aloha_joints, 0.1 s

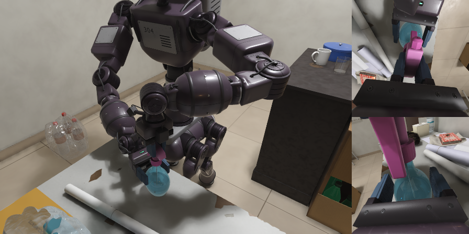R joints 72 -4 -75 46 30 18 -156, 609 339 77, 26 96 -5, 96 -26 1, 74. L joints 58 73 -45 105 -101 88 -63, 610 344 183, 1 0 -100, -96 28 -1, 22. Torso joints 188. Camera 1020 725 663, -67 -50 -55, -60 80 0
[1.014, 1.276, -0.784, 1.838, -1.755, 1.535, -1.105, 0.24, 1.250, -0.068, -1.308, 0.800, 0.529, 0.306, -2.727, 0.79, 0.188]

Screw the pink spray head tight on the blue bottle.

[1.019, 1.277, -0.787, 1.844, -1.756, 1.543, -1.115, 0.59, 1.281, -0.067, -1.357, 0.777, 0.526, 0.348, -2.675, 0.98, 0.187]
